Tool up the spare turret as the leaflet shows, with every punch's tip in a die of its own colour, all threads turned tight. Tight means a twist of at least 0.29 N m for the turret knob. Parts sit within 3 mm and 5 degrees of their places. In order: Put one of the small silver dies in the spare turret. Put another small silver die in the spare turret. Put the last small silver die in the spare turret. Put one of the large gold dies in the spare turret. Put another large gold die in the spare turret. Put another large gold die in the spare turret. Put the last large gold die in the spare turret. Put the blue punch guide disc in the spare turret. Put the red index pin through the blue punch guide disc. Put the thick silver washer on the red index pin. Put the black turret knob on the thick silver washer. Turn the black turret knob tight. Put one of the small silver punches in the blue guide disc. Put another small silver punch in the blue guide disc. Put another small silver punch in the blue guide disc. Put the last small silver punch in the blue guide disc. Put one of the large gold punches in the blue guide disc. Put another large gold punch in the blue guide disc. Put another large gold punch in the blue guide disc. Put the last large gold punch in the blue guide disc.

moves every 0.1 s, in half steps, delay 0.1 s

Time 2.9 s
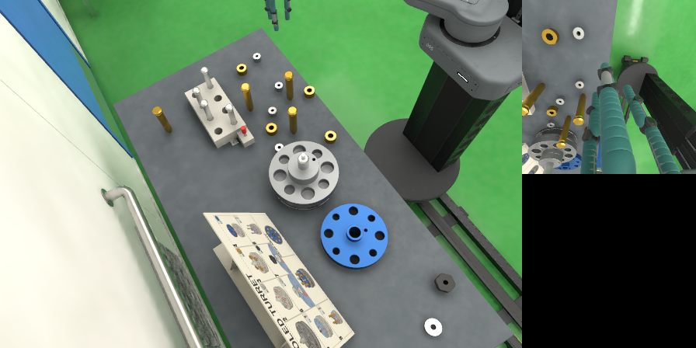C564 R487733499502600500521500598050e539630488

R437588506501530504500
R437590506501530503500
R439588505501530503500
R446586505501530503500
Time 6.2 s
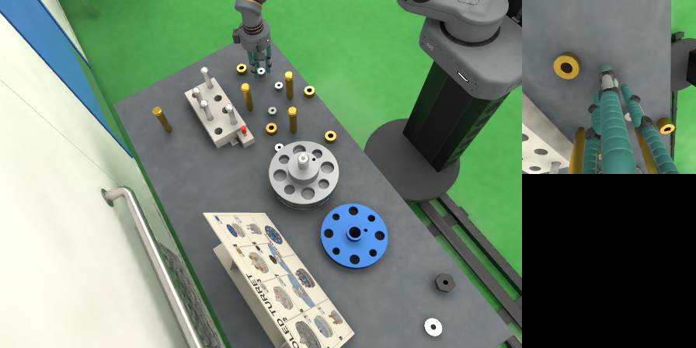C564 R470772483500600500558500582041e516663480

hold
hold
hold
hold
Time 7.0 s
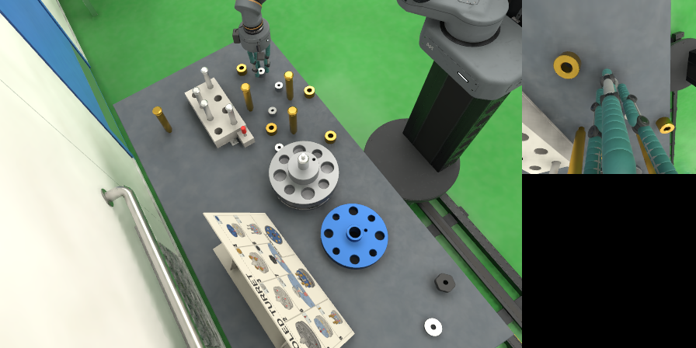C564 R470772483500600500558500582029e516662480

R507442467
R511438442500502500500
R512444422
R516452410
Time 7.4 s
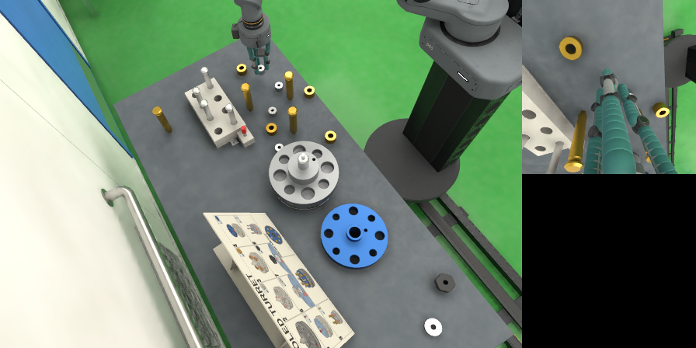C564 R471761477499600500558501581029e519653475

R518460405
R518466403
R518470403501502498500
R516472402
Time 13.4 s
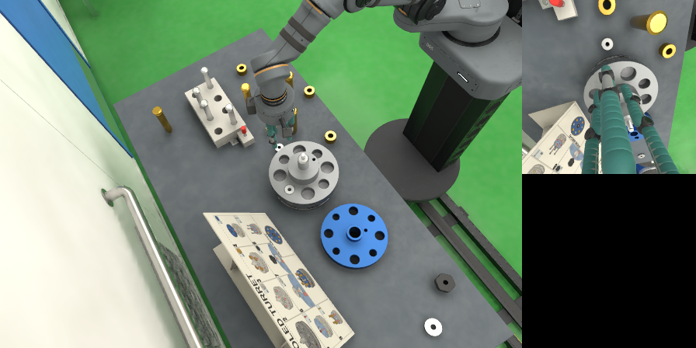C564 R487742395500600500549500587041e531640423

R494588542500492500500e474544521
R497588527500494500500
R497574514499494502500
R498556506
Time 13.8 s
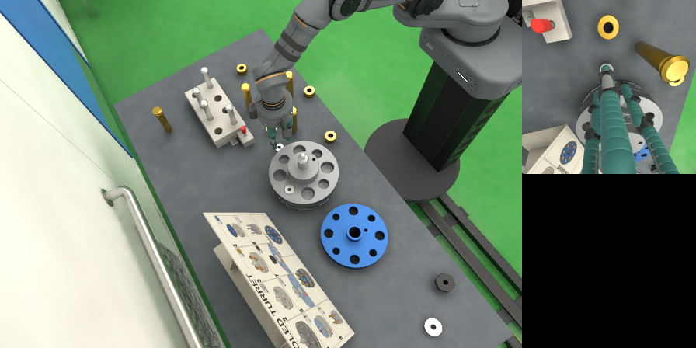C564 R486760403501600500544500590041e526649427

R499530502500498500500
hold
hold
hold
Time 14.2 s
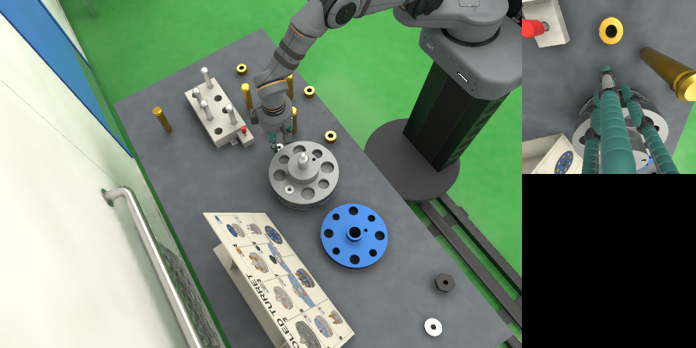C564 R486766403500600500543500590041e523654426

hold
R498514499
R496526499
R498530499
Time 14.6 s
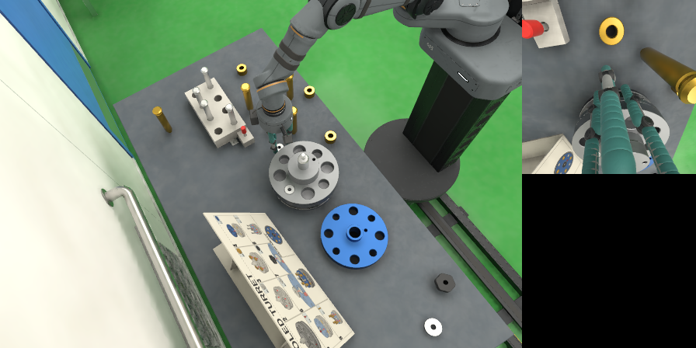C564 R486768403500600500543500590041e523654426

R498526499
R500516500
hold
hold
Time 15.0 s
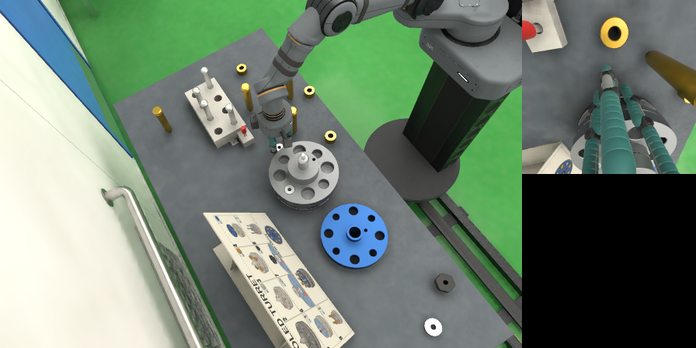C564 R485772403500600500543500590041e522658425

R500498500499500502479
hold
R500500500500500500500
hold
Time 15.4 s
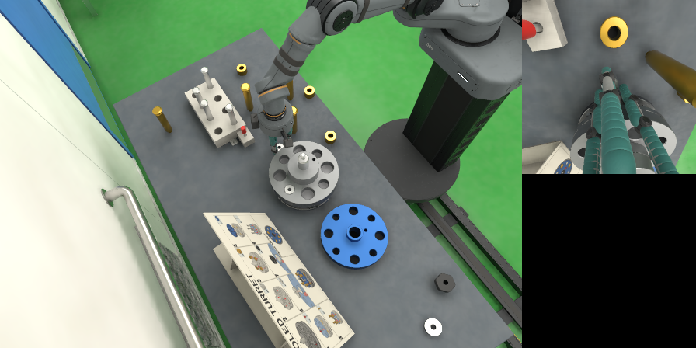C564 R486772403500600500543500590032e522658425

hold
hold
hold
hold
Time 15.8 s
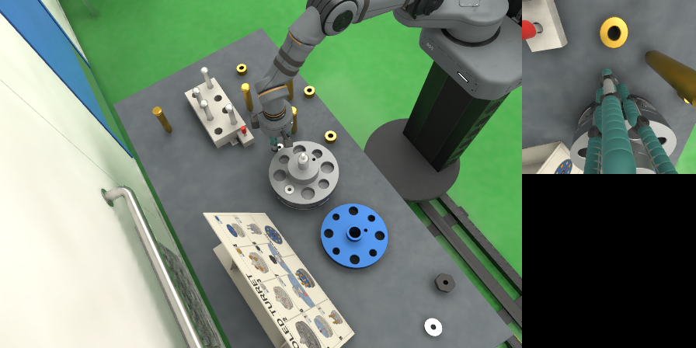C564 R486772403500600500543500590029e522658425

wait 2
R498476499500498500500
R498448499500494500500
R500422500500490500500
R503406499501486498500
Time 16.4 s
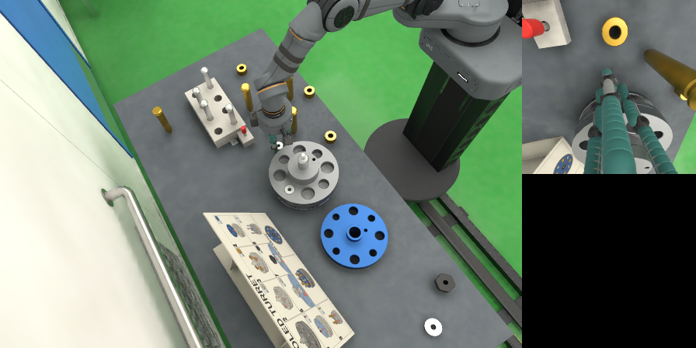C564 R485767403500600500541500591029e523654426

R503396492501484498500
R502396488501484498500
R505410479502486501500
R508430471502486501500
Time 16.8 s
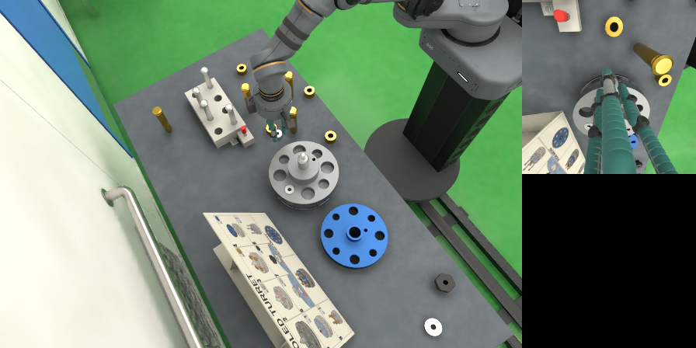C564 R486746402500600499531501595029e529641428

R512472458501488498500
R513514449501490498500
R513548443500488500500
R512562447499486502500
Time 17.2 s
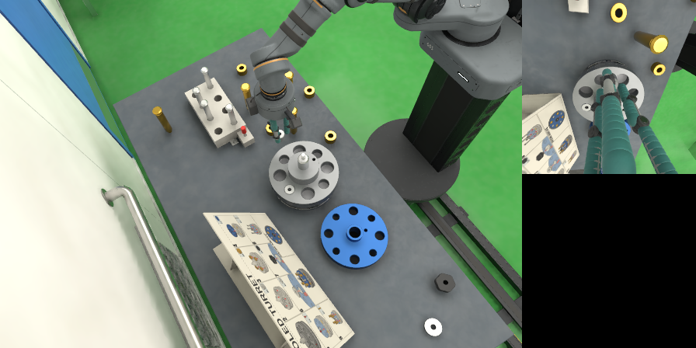C564 R488739394500600500522500598029e532639423

R510558465499488502500e492542474
R506546483498492499500e492530487
R501526496498496499500e495516496
hold
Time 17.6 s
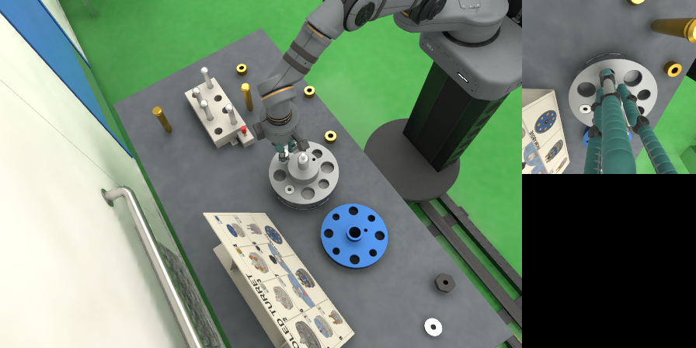C564 R490751386500600501514499599029e530647417

hold
hold
R498502499
R498506499
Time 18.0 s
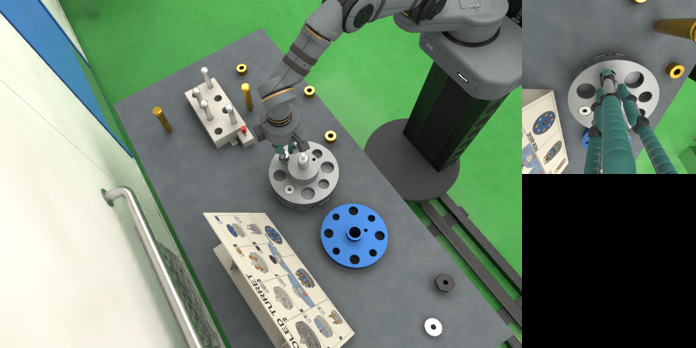C564 R490752386500600500513500599029e530648417

R498508499
R500510500
R500514500
R500518500
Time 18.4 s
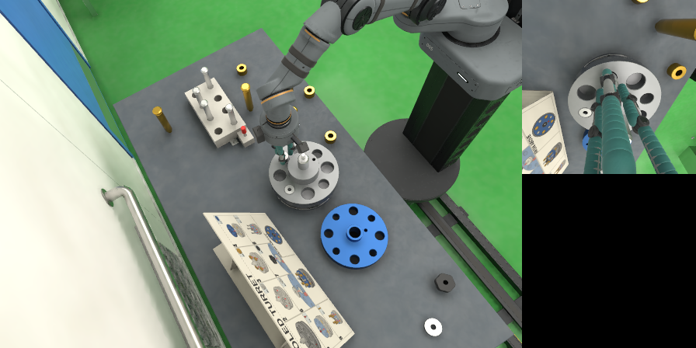C564 R490754385500600500513500599029e529649416

R500516500
R500512500
R500506500
R500502500
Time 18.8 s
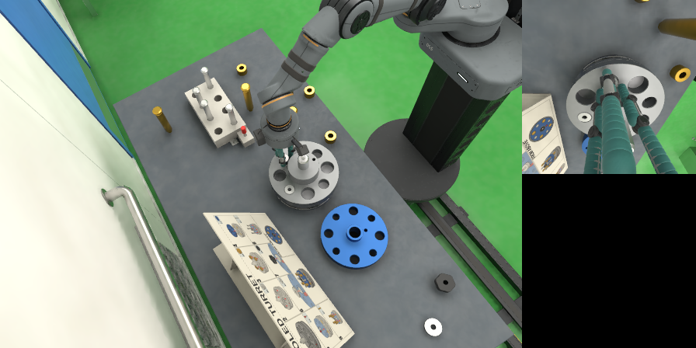C564 R490757385500600500513500599029e528651416

hold
hold
R500500500500500500510
R500500500500500500507
hold
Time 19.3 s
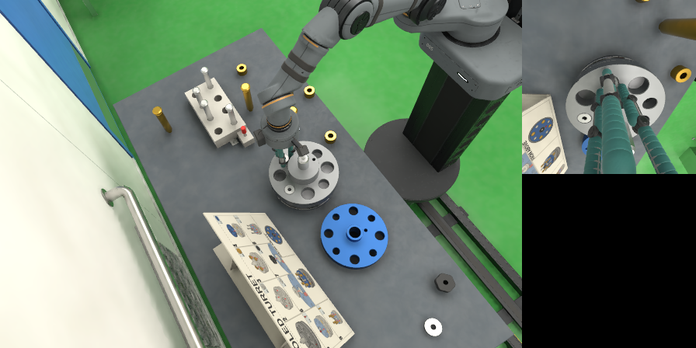C564 R490758385500600500513500599032e528651415

hold
R499488502500498500500
R499468504500494500500
R498448512500488500514
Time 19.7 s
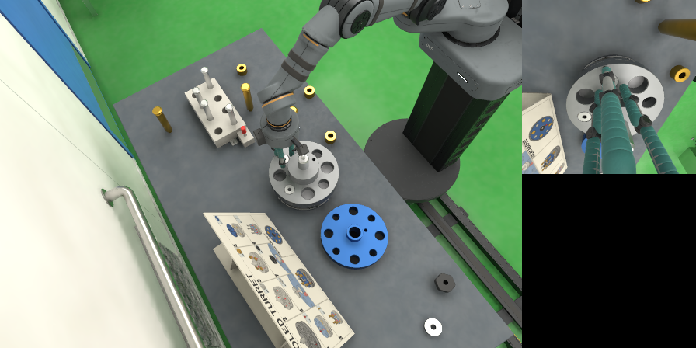C564 R490756385500600500512500599036e529651416

R497436528500484500500
R492438550500480500500
R488450572500476500500
R485468588501474498500
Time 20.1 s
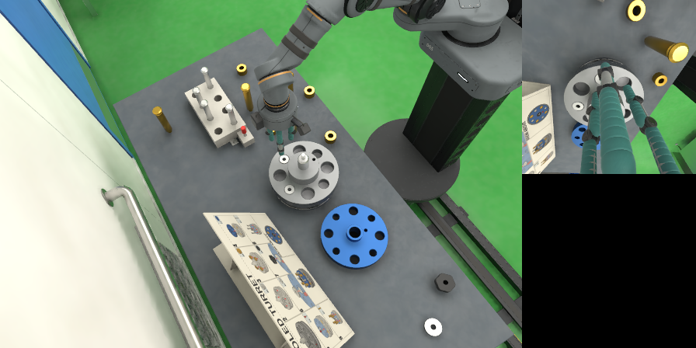C564 R488743393499600500499500600050e531642422

R484484596501472498500
R485496594501474498500
R488502585501478498500
R488512580503478499500
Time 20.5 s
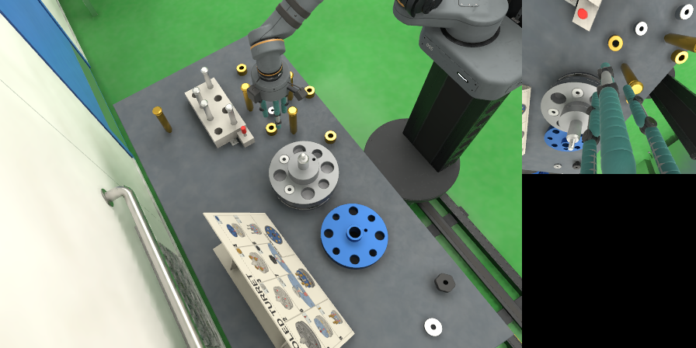C564 R485740413500600499479501598050e531637436

R486522586502476501500
R485540588500474500500
R487556582500474500500
R491572564500474500500
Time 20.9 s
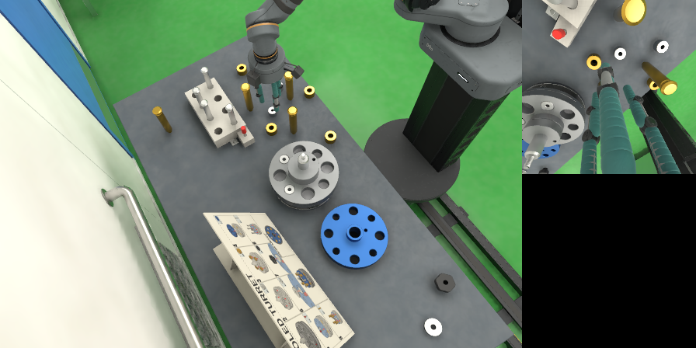C564 R482746432500600500461500592050e528638447

R494580542500476500500
R496574524500480500500e476550515
R499560510500484500500
R501540504501490503500
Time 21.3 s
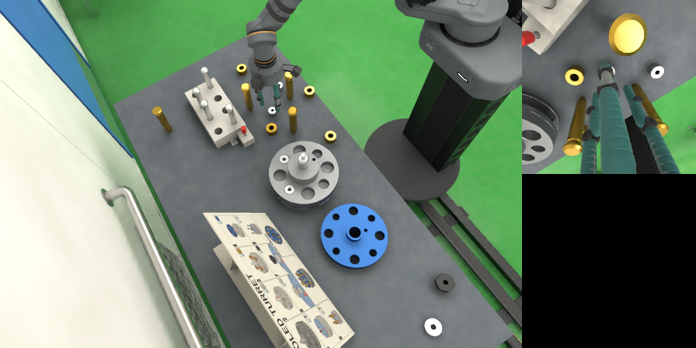C564 R481762440501600500446501584050e522648452

R499518502501496503500
hold
hold
hold
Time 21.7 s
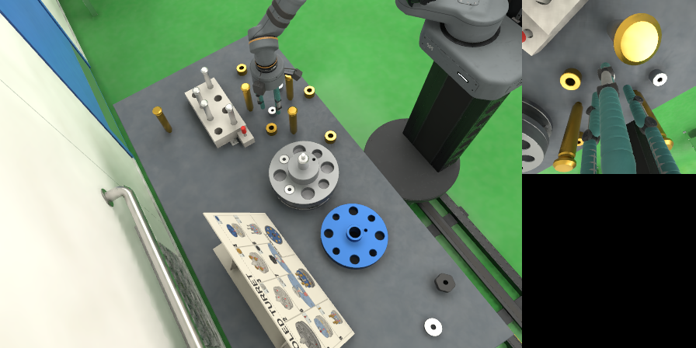C564 R481766440500600500443500582050e521651452

R497512497
R496526494500500500491
R495530496
R498526499
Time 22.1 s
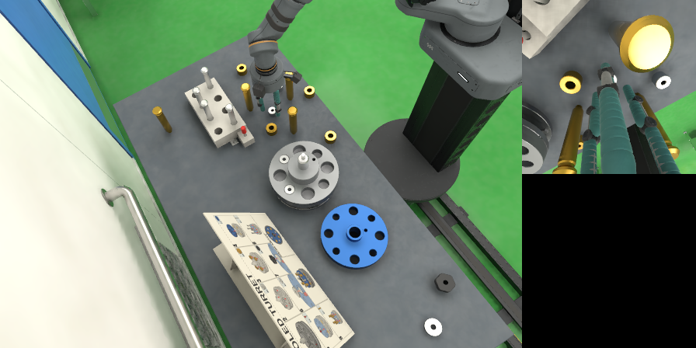C564 R480770440500600500443500582047e520653452

R500514500
hold
R500500500
R500500500500500500479
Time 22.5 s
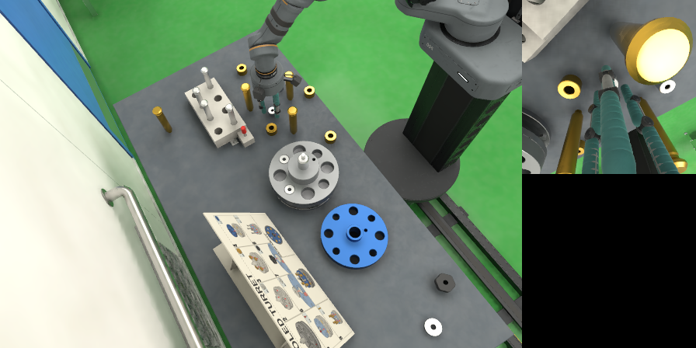C564 R480772440500600500443500582041e519656451

hold
hold
hold
hold
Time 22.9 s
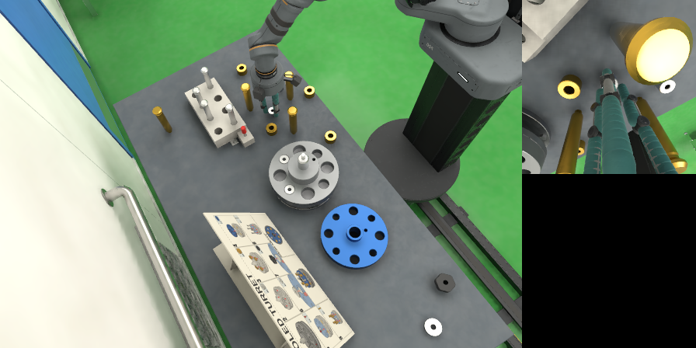C564 R480772440500600500443500582030e519656451

hold
hold
hold
R500476500500498500500
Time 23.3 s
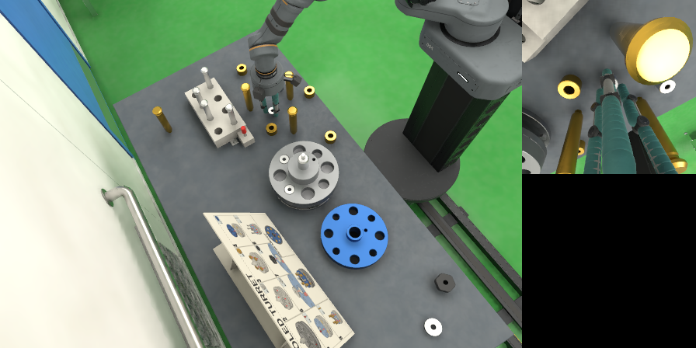C564 R480772440500600500443500582029e519656451

R501450498
R504426493500496500500
R507412485500494500500
R513406475501492498500
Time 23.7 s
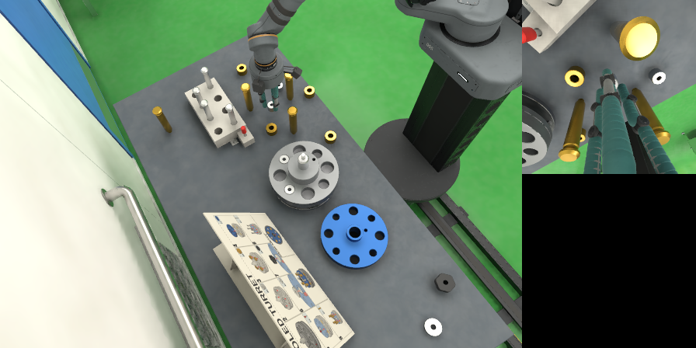C564 R480763439499600500442500581029e522649452

R519408462501492498500
R526414448501494498500
R529420438501494498500
R535430427501492498500
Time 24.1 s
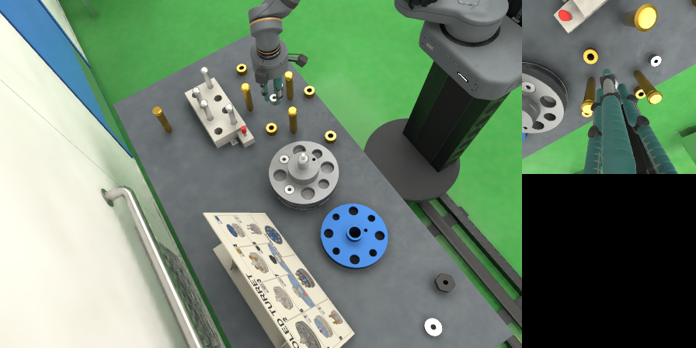C564 R485741430499600500437500578029e530636449

R539440422501492498500
R541448417501492498500
R542456413500492500500
R543462411500494500500e531490460
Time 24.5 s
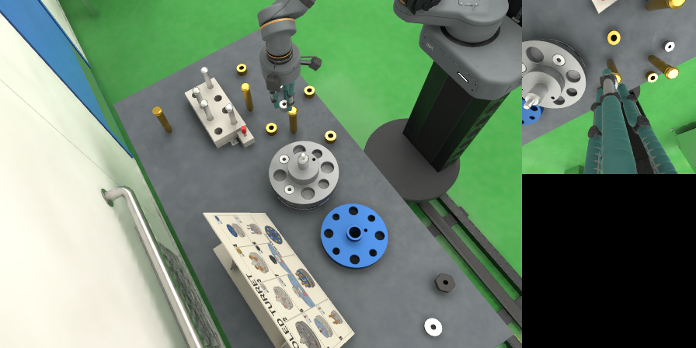C564 R492730415500600500433500575029e538629440

R545466410500494500500
R545472412500492500500
R545476410499492497500
R547486406499494497500
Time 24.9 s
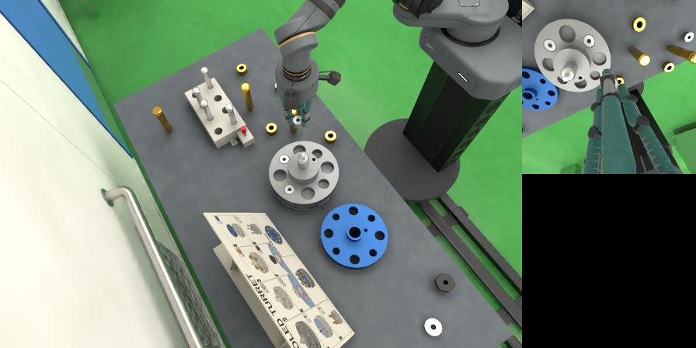C564 R503722394499600500429499570029e545627431

R547498406500494500500
R545520412500492500500
R540542419500492500500
R533568435497492501500
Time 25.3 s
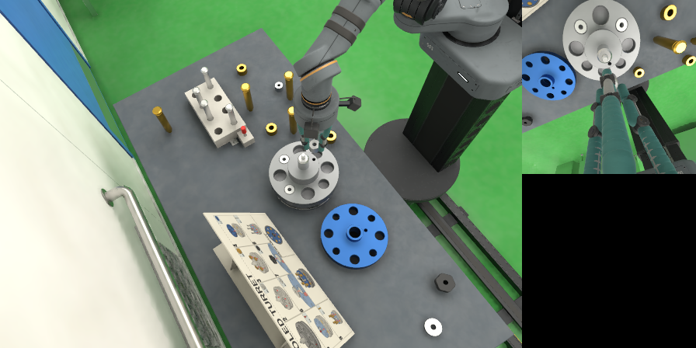C564 R512722377500600501426500567029e548628418

R523584451497492501500
R515590469498494499500
R508588482498494499500
R505576491
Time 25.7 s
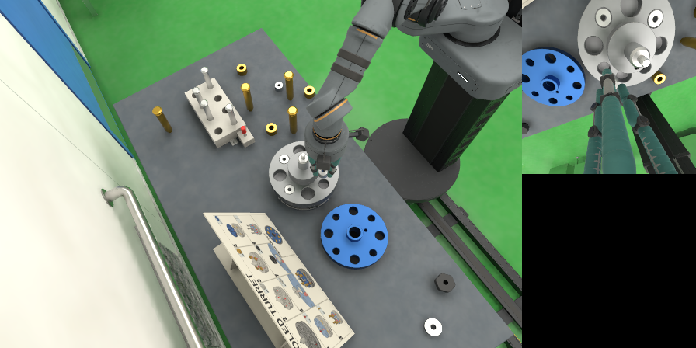C564 R518741365500600501422500563029e547637406

R503560499497496501500
R499532502
R499510502
hold
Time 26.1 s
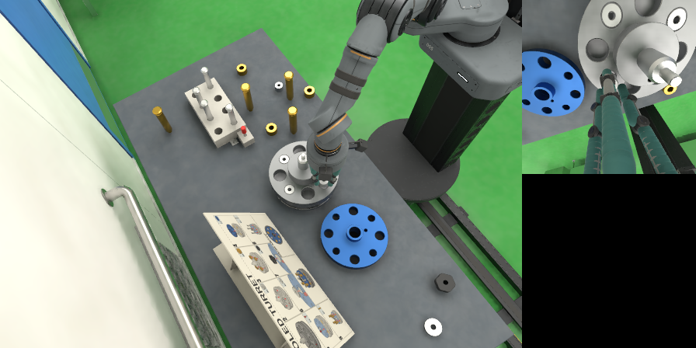C564 R518752364500600500420500561029e545643403

hold
R500502500
R500506500
R500510500
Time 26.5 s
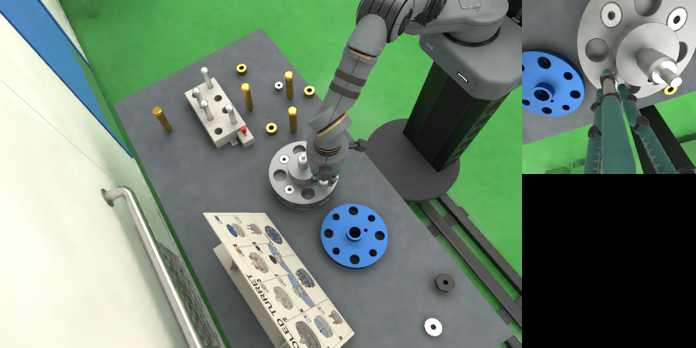C564 R518752364500600500421500561029e545643403

R500512500
R500514500
R500516500
R500518500
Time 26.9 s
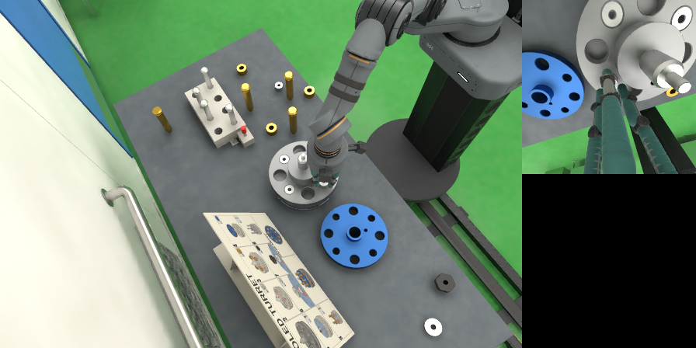C564 R519755364500600500421500561029e545645402

R500516500
hold
hold
hold
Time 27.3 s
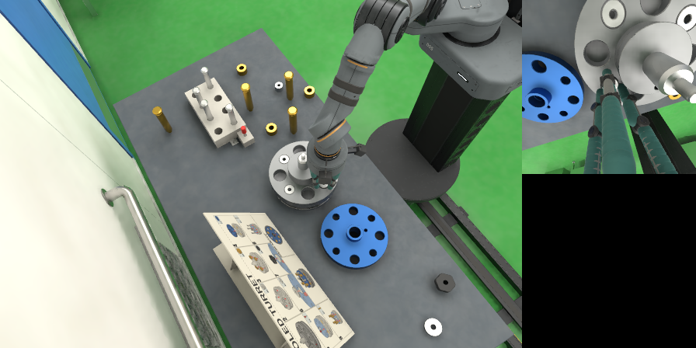C564 R519758364500600500421500561029e544646401

R500500500500500500510
R500500500500500500507
hold
hold
R500488500
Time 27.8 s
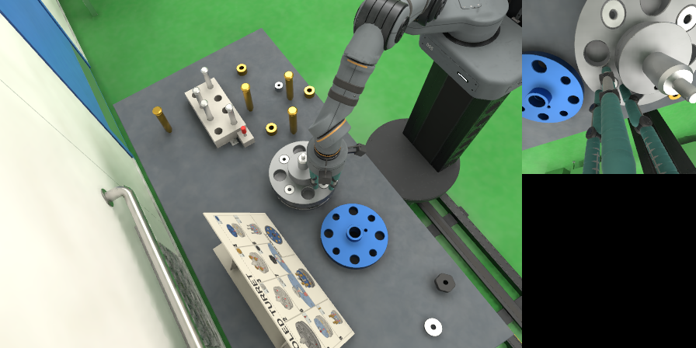C564 R518758364500600500421500561036e544646401

R499464502500498500500
R499438504500494500514e511468523
R497416509500492500500e513460530
R494406519501490498500
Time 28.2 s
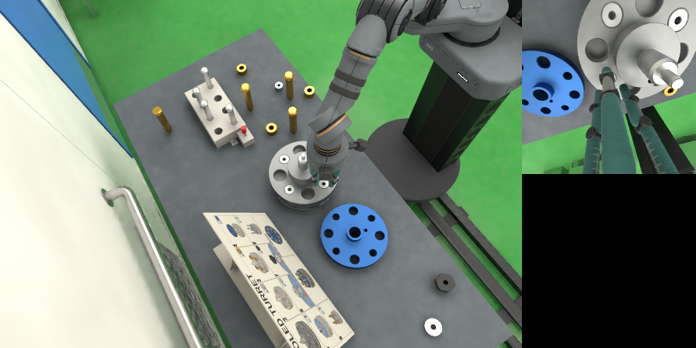C564 R518751364500600500419500559037e546642404

R489404532503490499500
R483412549502490501500
R478428571500490500500
R474452590501490498500
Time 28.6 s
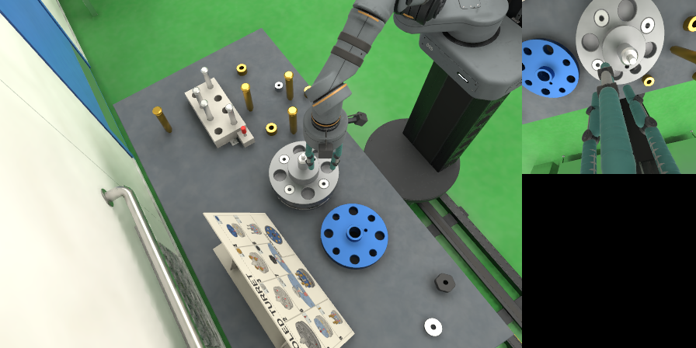C564 R516730370499600499415500553050e549631413

R469476599503490499500
R468494601503490499500
R468500601503490499500
R467500603501490498500
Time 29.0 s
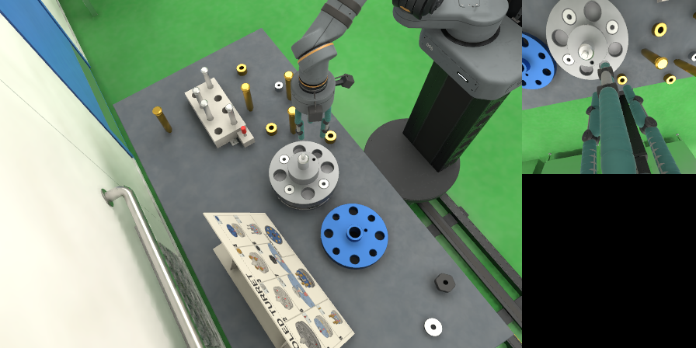C564 R510724391500600499411500546050e548625428

R469500605500490500500
R469502605502490501500
R467502603502490501500
R468502601503490499500
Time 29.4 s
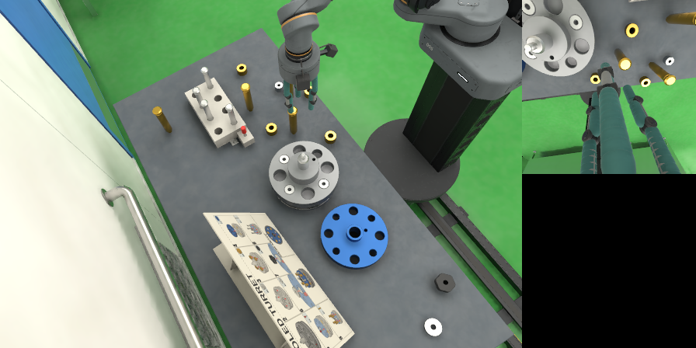C564 R503724413500600499408500539050e547623442

R469502604501490498500
R469502604500490500500
R467502603502492501500
R467500603502492501500
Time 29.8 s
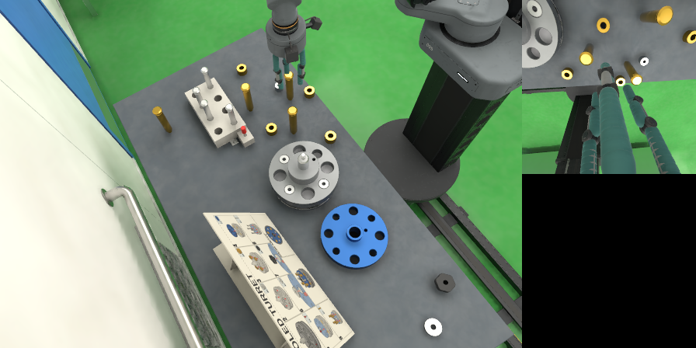C564 R496724435500600499405500532050e544623455

R467500603500490500500e486514559
R470506593500490500500e486518554
R478512577502492501500
R485534552502492501500
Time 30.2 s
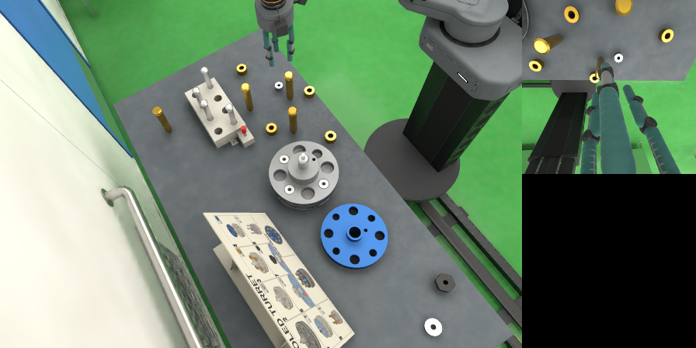C564 R489725457501600499403501525050e541626467

R490570530502492501500
R492596516499492502500
R496606511499490502500
R498604506501490503500
